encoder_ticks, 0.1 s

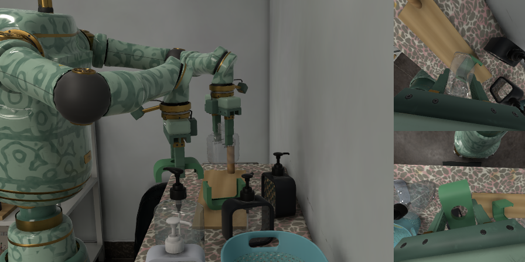R joints 85 47 -84 119 116 -109 91, 420 -186 933, 0 2 -100, -25 97 2, 53. L joints 85 19 -80 86 116 -116 -41, 517 70 939, 0 0 -100, 58 -81 0, 45. Torso joints 313. Base. Camera 553 -1241 1260, -8 97 -22, 100 8 -3
3016,2587,1089,3399,3367,803,3089,53,3020,2269,1136,3025,3371,728,1583,45,313,0,0,2048

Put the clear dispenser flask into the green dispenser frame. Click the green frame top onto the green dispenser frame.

3016,2586,1090,3399,3367,803,3089,42,3013,2207,1146,2979,3358,718,1493,33,313,0,0,2048
